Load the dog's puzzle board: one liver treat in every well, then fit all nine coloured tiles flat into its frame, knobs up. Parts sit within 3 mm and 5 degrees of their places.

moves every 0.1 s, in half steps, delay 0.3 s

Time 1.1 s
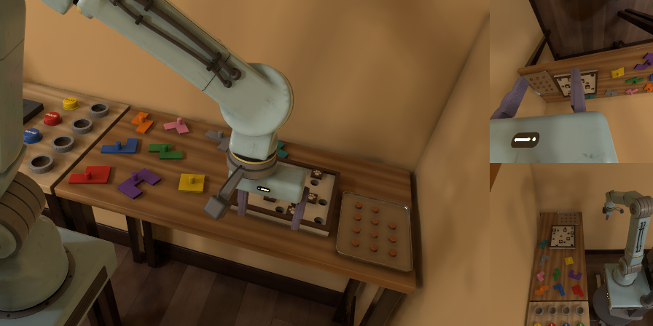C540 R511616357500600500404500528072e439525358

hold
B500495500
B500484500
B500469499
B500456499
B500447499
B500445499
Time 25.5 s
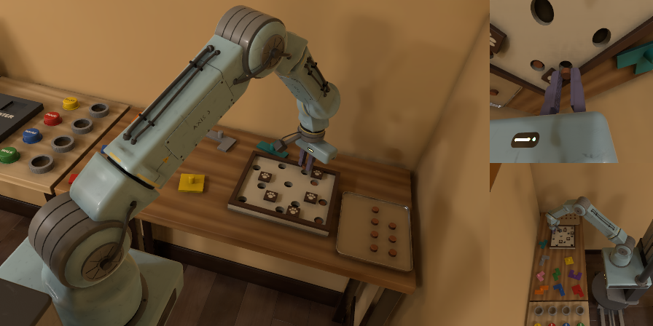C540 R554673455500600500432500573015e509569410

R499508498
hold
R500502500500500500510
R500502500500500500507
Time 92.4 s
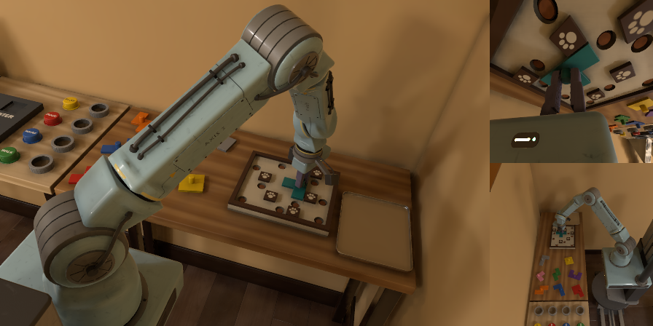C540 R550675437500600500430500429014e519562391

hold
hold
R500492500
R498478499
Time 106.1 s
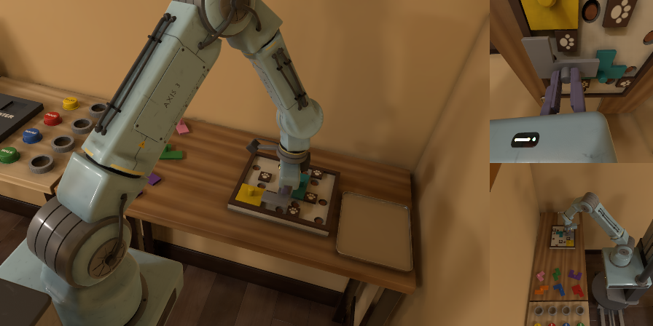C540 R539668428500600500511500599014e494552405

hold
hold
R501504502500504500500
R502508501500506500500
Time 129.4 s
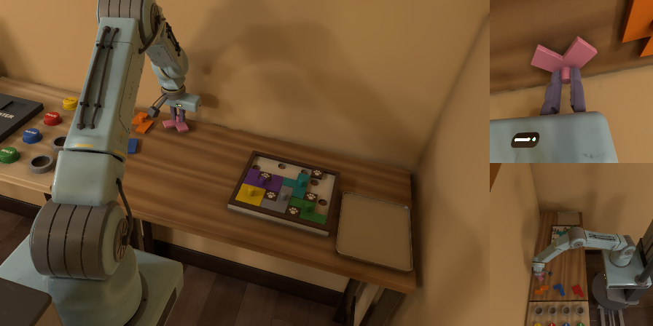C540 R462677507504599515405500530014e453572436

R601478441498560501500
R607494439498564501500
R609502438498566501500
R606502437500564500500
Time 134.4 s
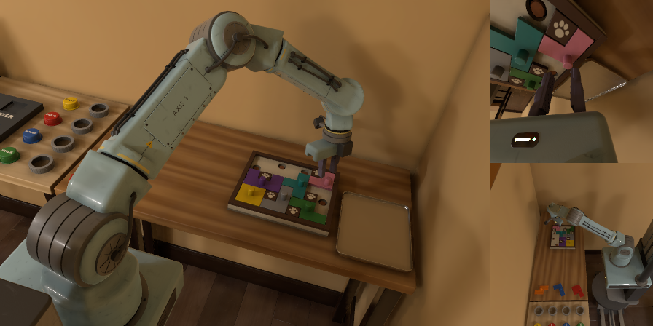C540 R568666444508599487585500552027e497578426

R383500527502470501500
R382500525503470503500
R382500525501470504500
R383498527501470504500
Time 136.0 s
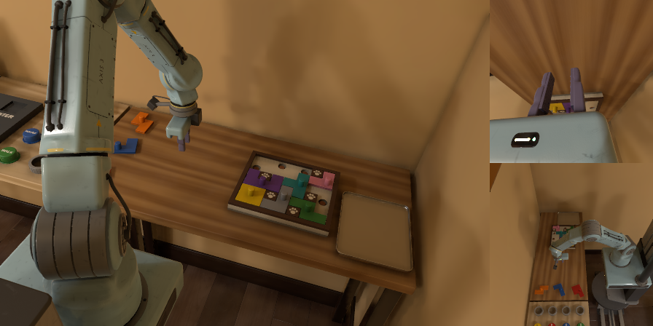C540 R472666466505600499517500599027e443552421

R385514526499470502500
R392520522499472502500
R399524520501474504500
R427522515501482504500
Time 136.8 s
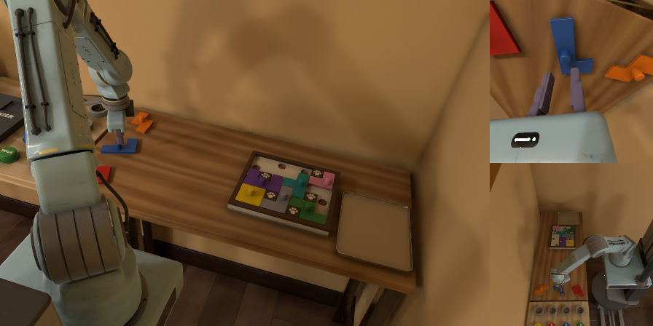C540 R427671475500600500478500598027e422558421

hold
R502510499
R501520498
R499524498
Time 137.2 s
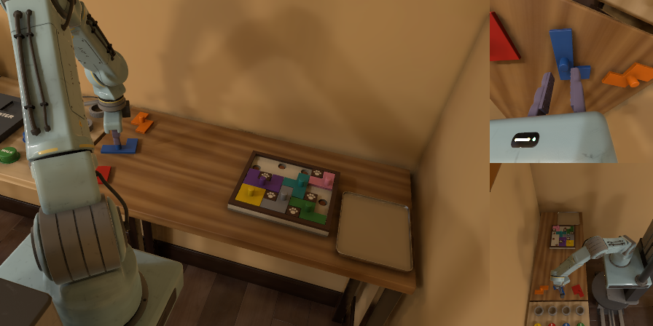C540 R426672475500600500476500597027e420559422

R500522500
R500518500
R500512500
R500506500
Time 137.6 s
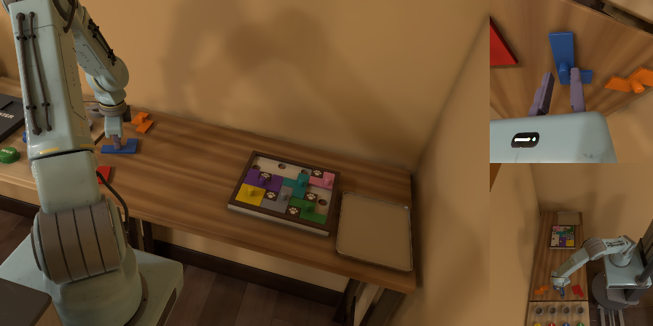C540 R426676475500600500476500597027e420561423

R500504500500500500482
hold
hold
hold
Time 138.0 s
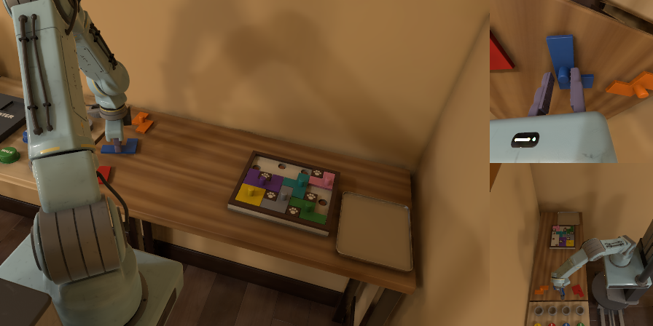C540 R426679475500600500477500597027e420563425

hold
hold
R500498500
R500488500500500500490
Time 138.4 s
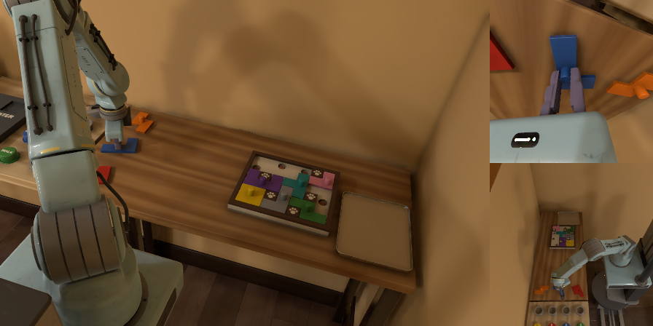C540 R426679475500600500477500597015e420563425

R500476500
R500462500
R504454499
R515450495500496500500
R532450488500490500500
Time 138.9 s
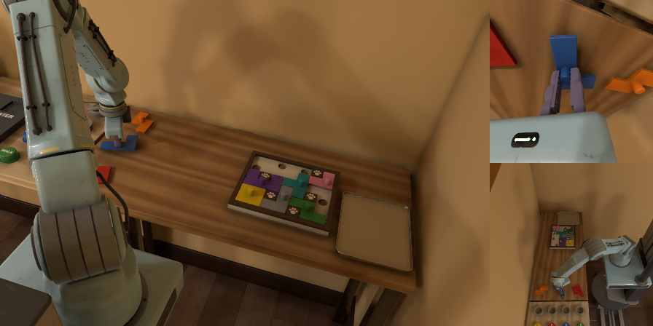C540 R426675475500600500476500597014e420561424

R563460479500484500500
R589472471500478500500
R604484465500474500500
R608494462500472500500
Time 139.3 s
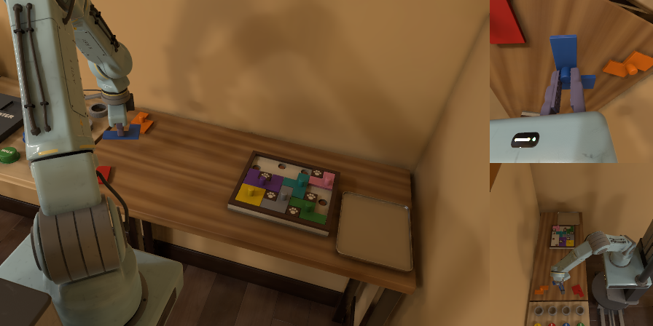C540 R429666474500600500473500596014e423554418

R608500464500472500500
R611500465500472500500
R610500463500472500500
R610498463500472500500
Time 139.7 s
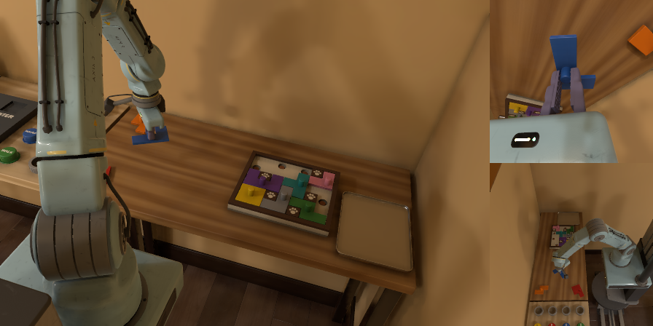C540 R453662466500600500453500589014e438547415

R610500463500474500500
R610500463502472499500
R610500463501472498500
R610498463499474498500
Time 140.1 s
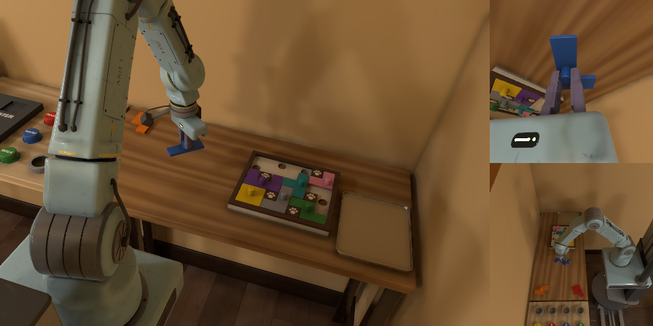C540 R477662458499600500436500577014e456545413

R611500465500472500500
R611500465500472500500
R609500465502474499500
R610500463501474498500
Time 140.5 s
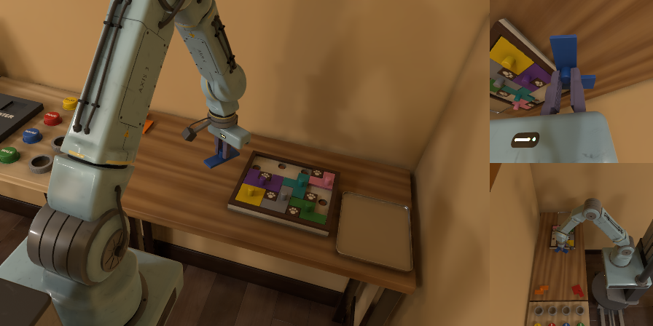C540 R501662449500600500422500562014e473545409

R612500462499472498500
R611498465500472500500
R611500465502472499500
R612500462502472499500
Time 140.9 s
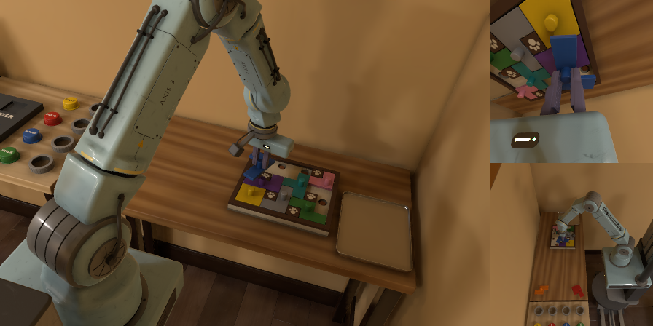C540 R522662442500600500412500547014e489547403

R606500464500474500500
R597500469499476498500
R568508477501484498500
R542516485502490499500
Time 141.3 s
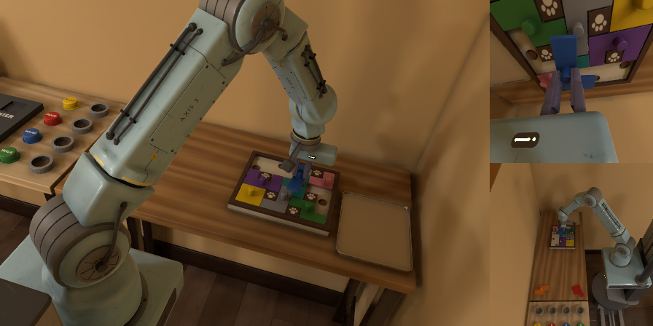C540 R546662434500600500404500527014e504552395

R519522494
R506528498
R500526500
R498520501
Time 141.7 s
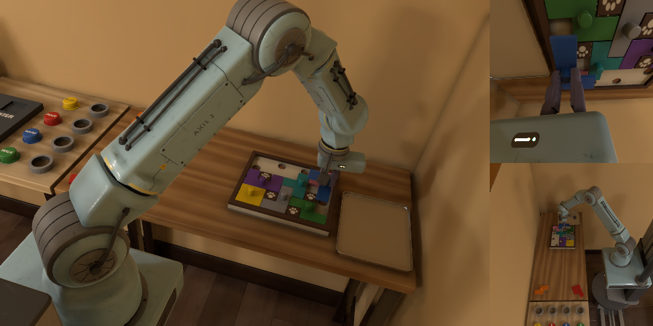C540 R562664428500600500401500514014e514557391

R498510501
hold
R500500500
hold
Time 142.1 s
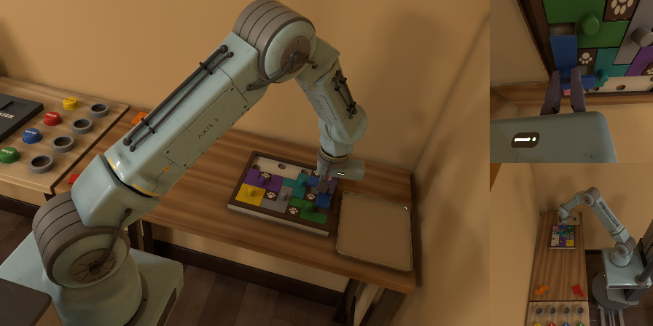C540 R562670428500600500401500513014e516560392

R502500499
R502500493500498500500
R500502487
R500508492500498500500
R499516498
R500520500
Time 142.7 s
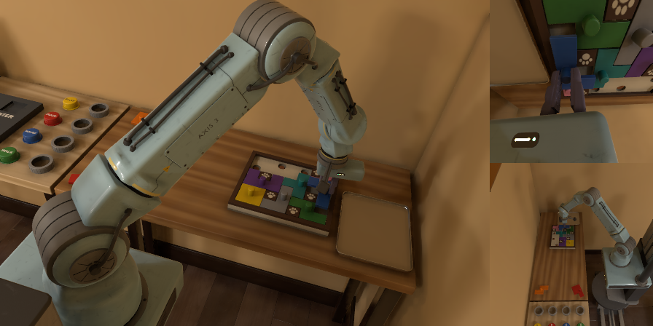C540 R563670428500600500401500513014e516560392

R500516500
R500512500
R500508500
R500504500
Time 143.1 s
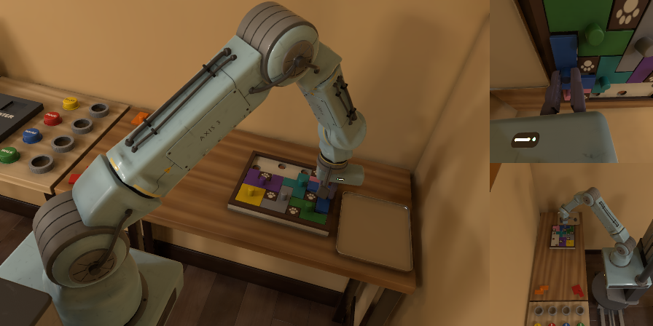C540 R563672427500600500401500512014e518562392

hold
hold
hold
R498502499500500500510
R498502499500500500506
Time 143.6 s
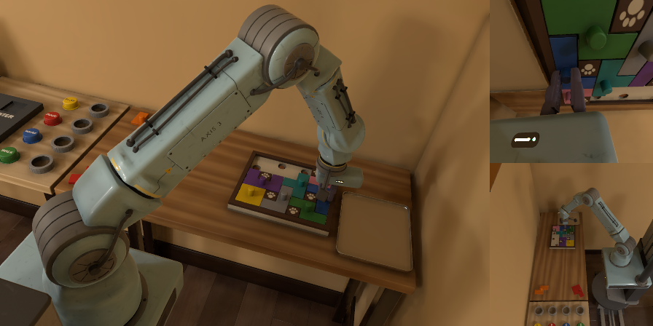C540 R563674426500600500401500512014e518563392

hold
hold
R500498500
R498486501
R498472501
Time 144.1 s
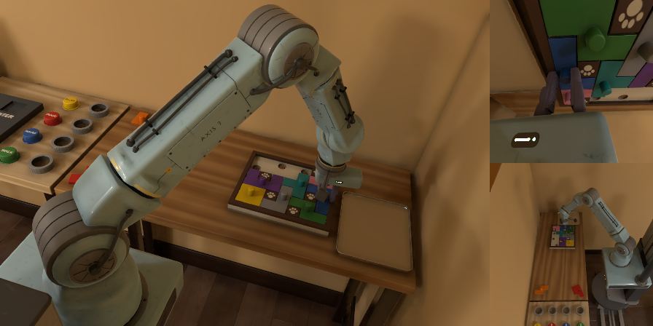C540 R562675426500600500401500512021e518563393

R498464501
R496468501500500500507
R486480508
R470494519
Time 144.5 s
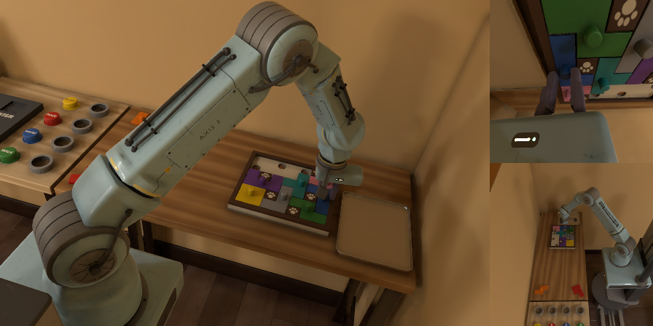C540 R562672426500600500401500512020e517561392

R440500537500498500500
R415500550
R401500561500498500500
R398500564
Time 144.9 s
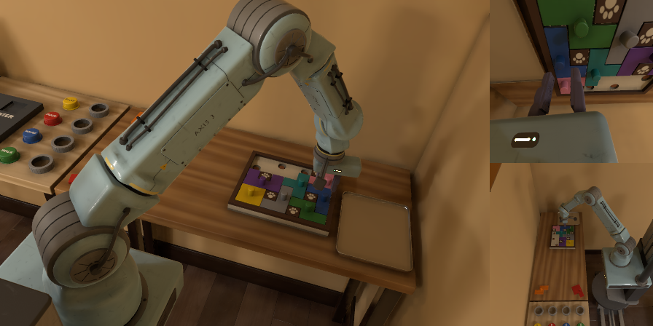C540 R559667428500600500401500512027e513557392

R396500563500498500500
R394500563
R396500564501498502500
R396500564
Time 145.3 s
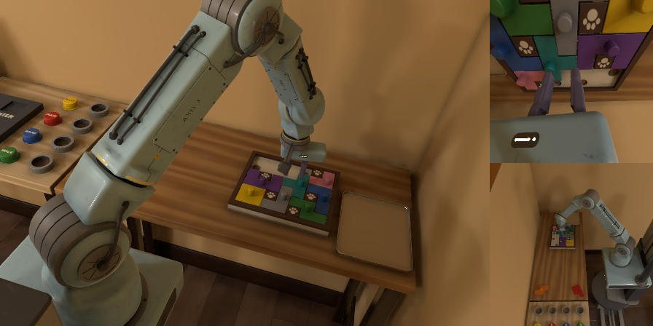C540 R539667441500600500401500511027e503554400

R397500562498498501500
R396500563
R396500564500498500500
R398500564
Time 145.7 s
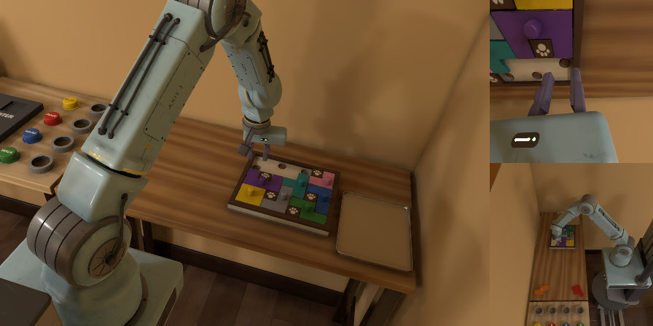C540 R517667455500600501400500510027e490552409

R396500564500498500500
R394500565
R396500564501496502500
R398500564
